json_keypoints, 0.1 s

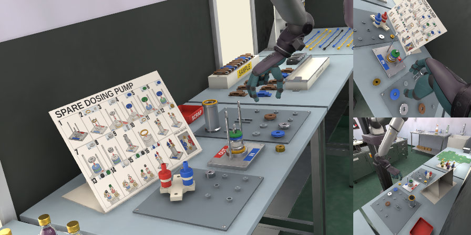R 423 -124 958, 2 -3 -100, 89 45 0, 52, tips 15 13 125, 24 80 125, 6 80 125, -10 40 66, -21 39 59. Base. Camera -12 1119 1369, 50 -80 -32, -86 -49 -13
{"arm": {"points": [421.3, -121.0, 1078.4, 391.1, -140.3, 958.4, 455.6, -108.0, 958.6], "thumb": [14.9, 12.9, 124.5], "index": [24.2, 79.9, 125.3], "middle": [6.5, 80.3, 125.4], "ring": [-9.9, 40.0, 66.2], "little": [-21.1, 38.9, 59.3]}, "base": [0.0, 0.0, 0.000]}

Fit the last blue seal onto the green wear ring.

{"arm": {"points": [407.5, -147.7, 1022.9, 374.3, -162.1, 902.8, 443.5, -140.2, 903.0], "thumb": [14.8, 13.0, 124.5], "index": [24.2, 80.1, 125.4], "ring": [-10.0, 39.9, 66.2], "little": [-20.9, 38.9, 59.3]}}
